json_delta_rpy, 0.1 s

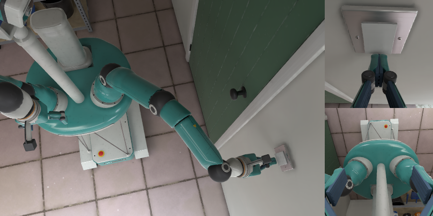R 304 4 1328, 0 0 -100, 0 -100 0, 96. L 551 706 1170, 1 89 -45, 100 -1 0, 0. Camera 594 322 2123, -32 5 -95, 20 98 -2

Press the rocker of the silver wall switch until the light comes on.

{"left": {"position": {"x": 0.2, "y": 1.7, "z": -0.8}}}
